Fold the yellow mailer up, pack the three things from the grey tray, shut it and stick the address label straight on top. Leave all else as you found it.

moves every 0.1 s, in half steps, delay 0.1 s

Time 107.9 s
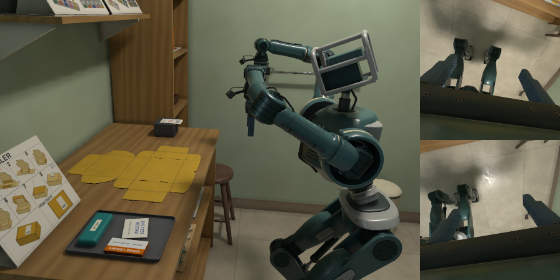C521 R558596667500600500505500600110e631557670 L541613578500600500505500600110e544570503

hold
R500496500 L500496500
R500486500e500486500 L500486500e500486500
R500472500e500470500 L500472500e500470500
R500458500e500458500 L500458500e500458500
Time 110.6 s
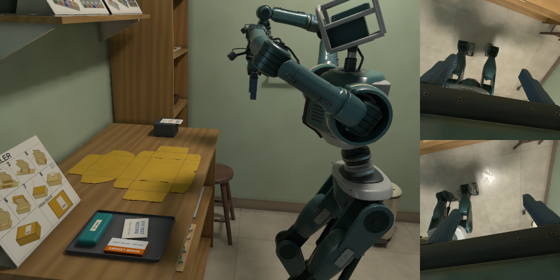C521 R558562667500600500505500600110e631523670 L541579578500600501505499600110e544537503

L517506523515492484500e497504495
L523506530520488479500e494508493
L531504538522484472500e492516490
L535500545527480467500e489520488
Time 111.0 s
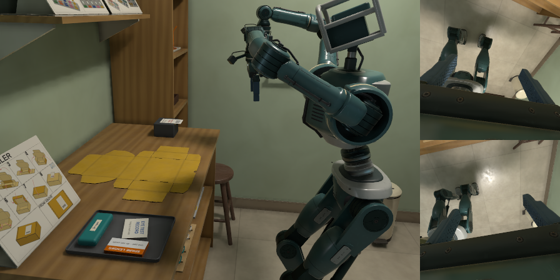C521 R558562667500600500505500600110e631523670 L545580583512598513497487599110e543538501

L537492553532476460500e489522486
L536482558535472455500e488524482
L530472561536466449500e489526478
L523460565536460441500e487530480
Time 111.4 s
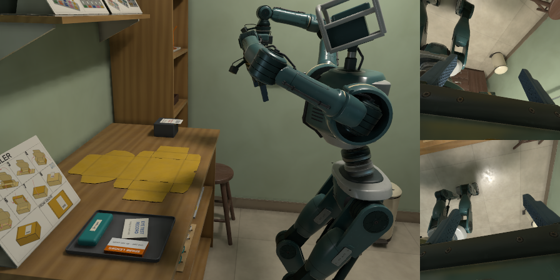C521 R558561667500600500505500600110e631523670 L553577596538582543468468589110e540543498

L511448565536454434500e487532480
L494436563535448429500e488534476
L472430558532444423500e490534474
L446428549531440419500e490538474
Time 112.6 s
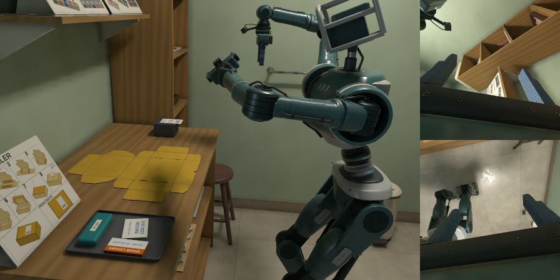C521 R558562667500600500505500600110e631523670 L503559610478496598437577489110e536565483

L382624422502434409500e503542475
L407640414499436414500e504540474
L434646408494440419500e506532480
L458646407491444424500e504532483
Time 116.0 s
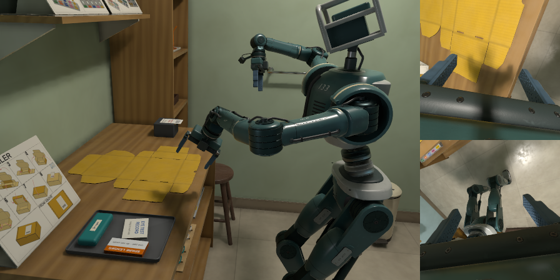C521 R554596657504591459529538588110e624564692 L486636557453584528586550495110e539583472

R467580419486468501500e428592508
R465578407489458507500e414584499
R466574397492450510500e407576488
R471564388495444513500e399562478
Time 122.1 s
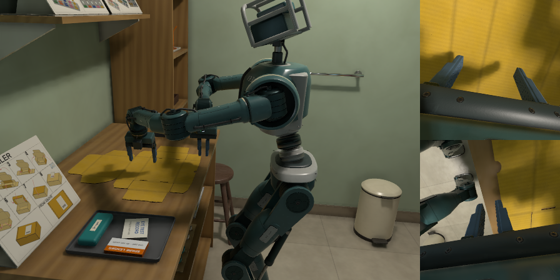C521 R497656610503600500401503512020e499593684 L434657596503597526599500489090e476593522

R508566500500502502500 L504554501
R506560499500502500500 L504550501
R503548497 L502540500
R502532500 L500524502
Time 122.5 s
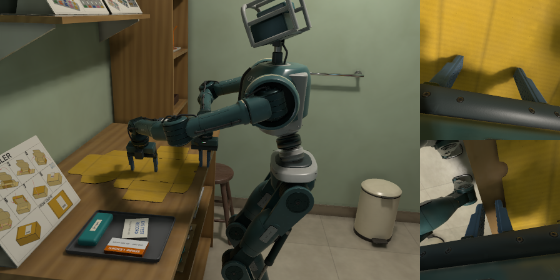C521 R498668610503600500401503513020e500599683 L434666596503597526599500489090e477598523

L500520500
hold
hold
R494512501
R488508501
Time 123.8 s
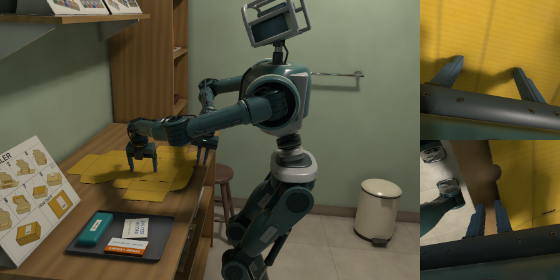C521 R491660611475597504404475513018e498595682 L433666596503597526599500489089e477598524

R428464506503502530500
R424476509
R431492512
R431504512
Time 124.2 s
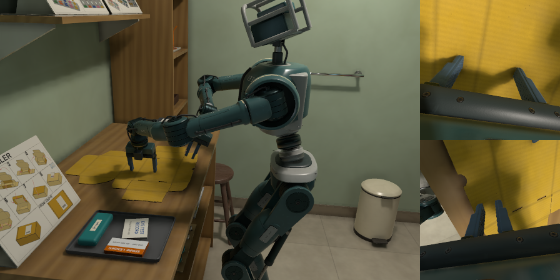C521 R476657613466594505407466513020e498590683 L433666596502597526599500489089e477598524

R439518510
R452524507
R472518504e496498493
Re497496497 Le500504502
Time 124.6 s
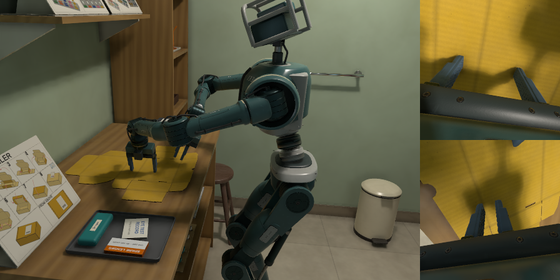C521 R468660614466594505407466513020e498591683 L433666596503597526599500489089e477598524

hold
R500502500
R498498500
R500478500
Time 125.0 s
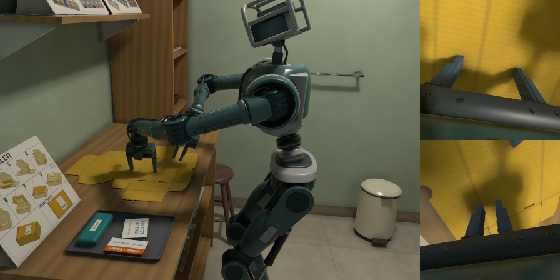C521 R468660614466594505407466513020e498590683 L433666596503597526599500489089e477597524

R506456499500500498500
R532458497499498488500
R562476494499498476500
R594496491496498464500
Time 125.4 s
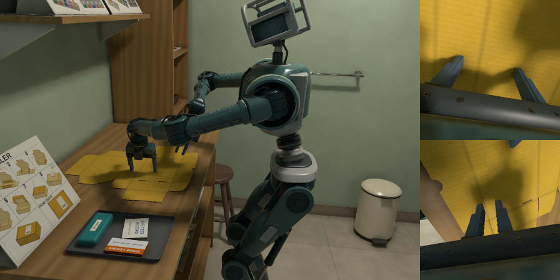C521 R475652613474596503404474513020e498587684 L433666596502597526599500489089e477597524

R608512490495498458500e505512505
R597522493496498462500
R574530493497498470500
R542546497498498482500
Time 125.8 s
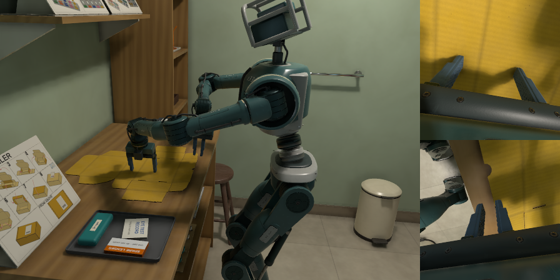C521 R494656611499600500401499512020e499591685 L433666596502597526599500489089e477597524

R516560498
R500562500
R496556501
R490534500
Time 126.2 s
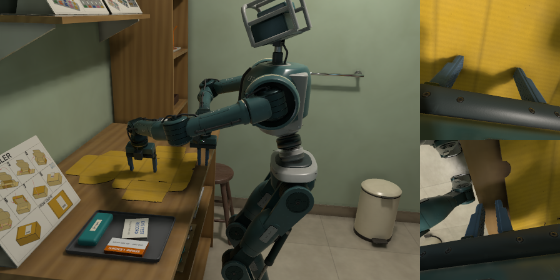C521 R496668611502600500401502511020e500597684 L433666596502597526599500489089e477597524

R482512502
R474508502500500500500
R470506503
R474494504501502506500
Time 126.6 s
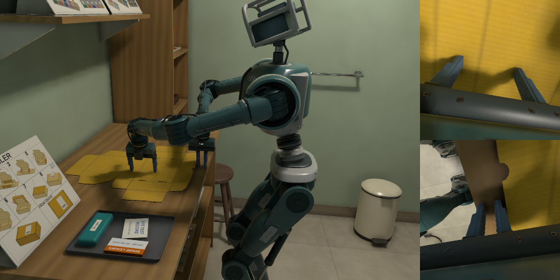C521 R494668611503600499401503511019e500597684 L434666596503597526599500489089e477597524

R482480502503500512500
R482466502502500528500
R474462502503500542500e491474498 L506520501
R460460503505502548500
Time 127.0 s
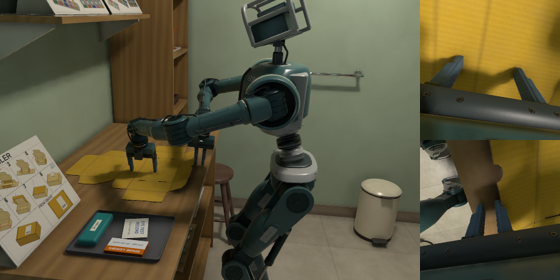C521 R490662612482598502402482510019e499594684 L434666596503597526599500489089e477597524

R446458504504502544500
R432464507502500528500
R424476509
R420494510
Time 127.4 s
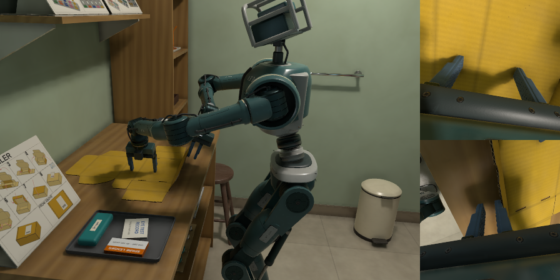C521 R480656613467594504406467510019e498590684 L434666596502597526599500489089e477597524

R424506509
R432518509
R444526508500500502500
R466522506
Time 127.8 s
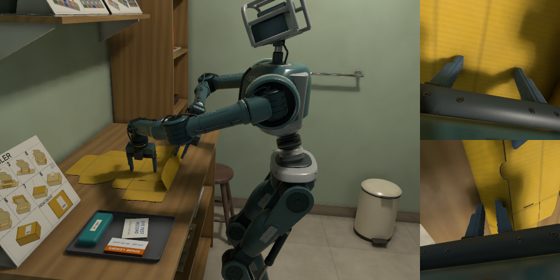C521 R466660614466594503406466510019e498590684 L434666596502597526599500489089e477597524

hold
hold
hold
R510478508498508490500
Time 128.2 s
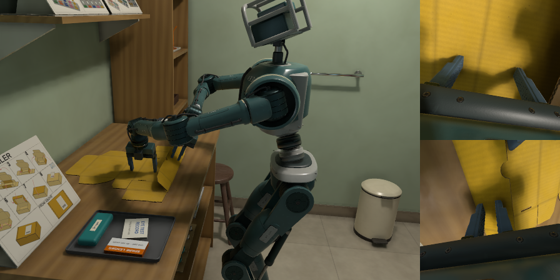C521 R466660614466594503407466510019e498590684 L434666596502597526599500489089e477597524

R525456513495518479500e504474516
R533446519492526475500e507468521
R534450523491536477500
R535458535490552482500
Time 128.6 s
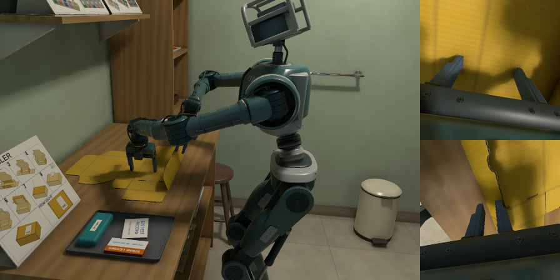C521 R472651617481598503406481527020e499585688 L434666596503597526599500489089e477597524

R535470545489564486500
R531484548490570492500
R526492550491570496500
R523496548493570495500e533498538
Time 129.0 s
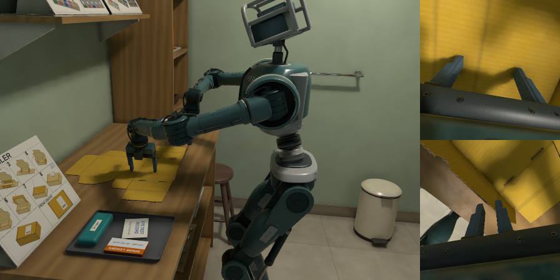C521 R479646627489599503429490569020e506586697 L434666596503597526599500489089e477597524

R523494546493568495500e535496539
R525494546493568495500e539498538
R525496548491568498500e546500539
R523502548492570500500
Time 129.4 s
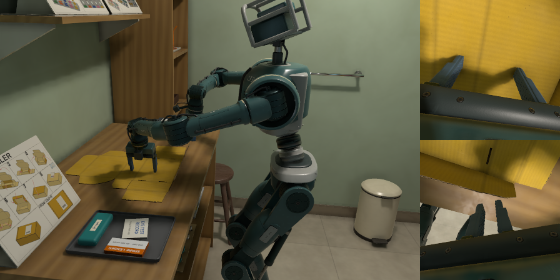C521 R485645638493600502477497597020e515585705 L434666596502597526599500489089e477597524

R523508546492568502500
R518520535493552506500
R509534523495534513500
R496554511500516527500
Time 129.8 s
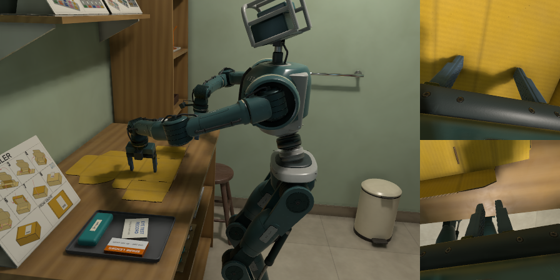C521 R488648644489599501509500600020e524587711 L434666596503597526599500489089e477597524

R484566504503504540500
R471568498503500551500
R461558501504500552500e516542496
R450534505502498536500e505522495
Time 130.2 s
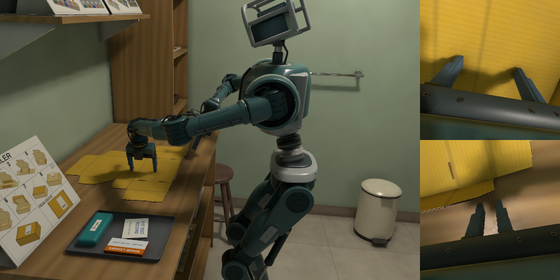C521 R483662645458591505512500599020e529596712 L434666596502597526599500489089e477597524

R438508508502498516500e490502494
R430490499500498490500e461482482
R429480483499500467500e435476467
R436476461497500460500e419478449
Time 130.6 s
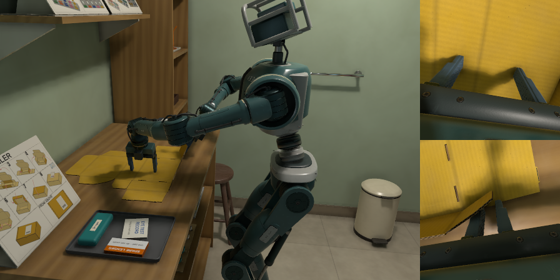C521 R470662645461592505511500599020e522594708 L434666596502597526599500489089e477597524

R451480439497500460500e418490438
R475494424496500466500e424502429
R496510419498500472500e437512428
R514522427498500482500e459518446
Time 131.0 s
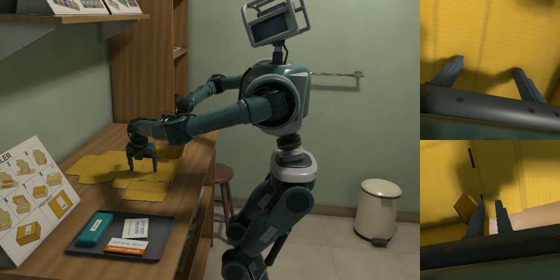C521 R464660630486599502511500599020e506593694 L434666596502597526599500489089e477597524

R524524443
R520518469500500498500
hold
hold
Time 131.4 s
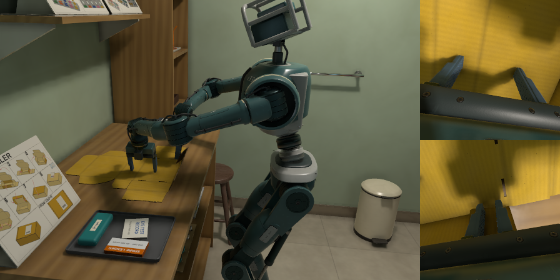C521 R468663622489599502511500599020e503596689 L434666596503597526599500489089e477597524

hold
hold
hold
hold
hold
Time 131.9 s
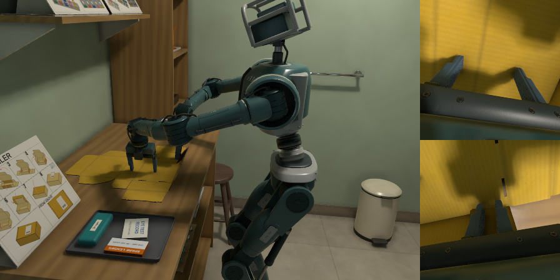C521 R468663622489599501511500599020e503596689 L434666596503597526599500489089e477597524

R474496512499500496500
R446488523500500490500
R420480535499498488500
R409478543499498488500
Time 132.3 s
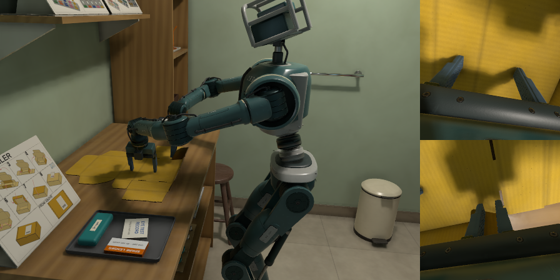C521 R458661627495600501510500599020e501594688 L434666596503597526599500489089e477597524

R411482561500500490500
R421490575502500491500
R430498588
R435504595502500500500e499486504
